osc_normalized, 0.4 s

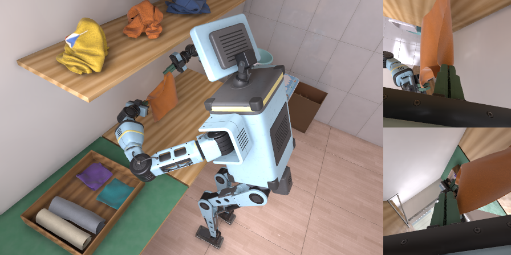R 573 -95 321, 29 86 -43, -41 -30 -86, 2. L 581 83 215, 19 -93 -30, 98 20 0, 2. Base. Camera -134 970 1149, 31 -65 -69, -85 -51 10

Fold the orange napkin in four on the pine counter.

[0.044, -0.002, -0.087, -0.193, 0.083, -0.062, 1.00, 0.041, 0.133, 0.129, 0.244, 0.035, 0.003, 1.00, 0.000, 0.000, 0.000]
